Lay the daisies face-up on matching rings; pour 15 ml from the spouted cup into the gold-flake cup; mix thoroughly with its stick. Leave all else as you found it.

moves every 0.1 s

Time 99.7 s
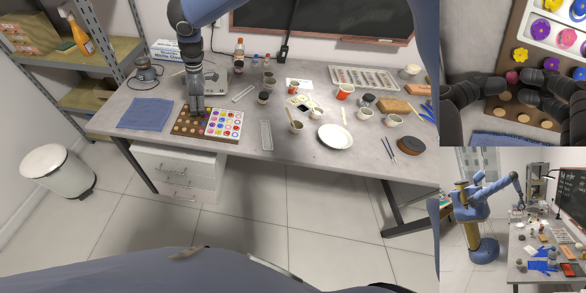C553 R480626394500600500505500400014t500481659i515517660m485518660e562482346 E511553

R499498499t500503500i500496500m500496500
Rt500500499i500499499m500499499
R499496499t500501499i500498499m500498499
R500493499t500501499i500498499
R504490498
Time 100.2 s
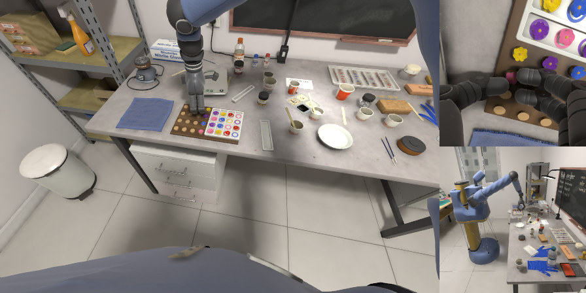C553 R480625394500600500505500400008t500483658i515514660m485514659e563481346 E511553

R511489496500501500500m500499500
R522489493500502500500t500501500i500499500m500499500e520492494
R532490490500503500500e529490492
R540491488500503500500t500501500i500499500m500499500e537491490
R545494487500503500500t500501500e541493490
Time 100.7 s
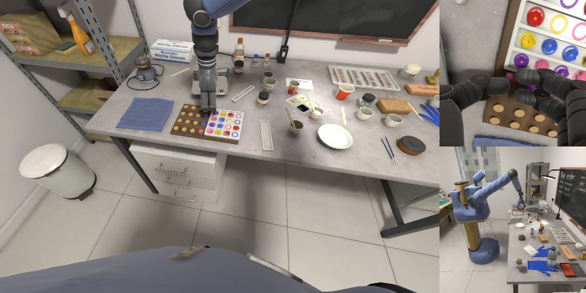C553 R494619390500600501501501400005t500485658i515513659m485513659e576476341 E511553

R546498487499504500500e541496490
R544500488499504500500i500499500e538498490
R538504489500503499500
R531506491500502499500
R519508494m500500501
